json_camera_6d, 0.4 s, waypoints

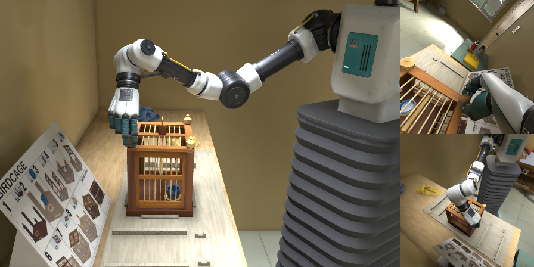R -186 18 1019, -5 94 35, 5 35 -93, 16, tips 14 31 124, 24 62 125, 5 62 124, -10 40 62, -21 39 56. Base. Camera 621, 5 -94 -34
{"arm": {"position": [-0.186, 0.018, 1.019], "rotation": [0.997, 0.033, 0.068, 0.052, 0.351, -0.935], "gripper": 0.016, "thumb": [0.014, 0.031, 0.124], "index": [0.024, 0.062, 0.125], "middle": [0.005, 0.062, 0.124], "ring": [-0.010, 0.040, 0.062], "little": [-0.021, 0.039, 0.056]}, "base": [0.000, 0.000, 0.000]}

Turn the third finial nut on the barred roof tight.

{"arm": {"position": [-0.185, 0.018, 1.018], "rotation": [0.695, 0.284, -0.660, -0.717, 0.209, -0.665], "gripper": 0.001, "thumb": [0.017, 0.049, 0.118], "index": [0.022, 0.052, 0.122], "middle": [0.006, 0.054, 0.122], "ring": [-0.010, 0.040, 0.058], "little": [-0.021, 0.039, 0.054]}, "base": [0.000, 0.000, 0.000]}
